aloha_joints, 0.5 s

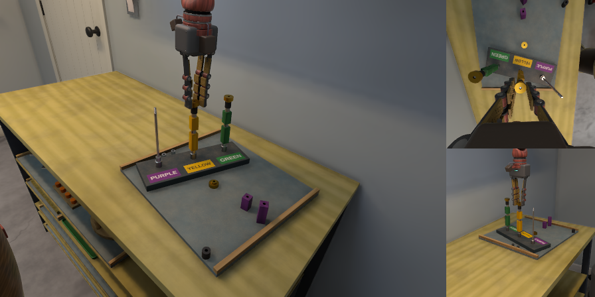R joints 16 22 28 79 1 51 87, 641 -163 219, 0 2 -100, -97 23 1, 25. Torso joints 322. Base. Camera 107 -547 496, 74 40 -54, 51 -85 8
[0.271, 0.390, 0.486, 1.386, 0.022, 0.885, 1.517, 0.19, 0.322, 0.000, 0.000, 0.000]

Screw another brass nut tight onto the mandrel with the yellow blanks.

[0.270, 0.387, 0.486, 1.386, 0.020, 0.888, 1.230, 0.28, 0.322, 0.000, 0.000, 0.000]
